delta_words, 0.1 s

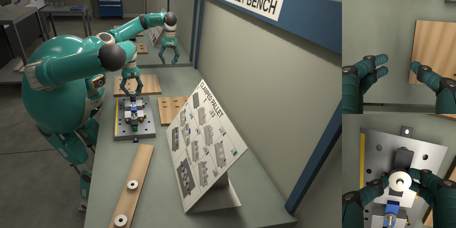R -184 574 1031, 0 100 1, 91 -1 41, 26, tips 0 -22 145, 12 21 146, -12 21 146. L 2 488 1264, -1 100 0, -98 -1 -18, 36, tips 0 28 146, 12 -26 146, -12 -26 147. Base. Camera 663, 2 56 83, 100 -3 0

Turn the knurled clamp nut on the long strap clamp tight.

R left 1 up 1 away 1 cw 15 close 15t500523491i500481493m500483493 L right 0 open 1t500500500i500500500m500500500 B500500500
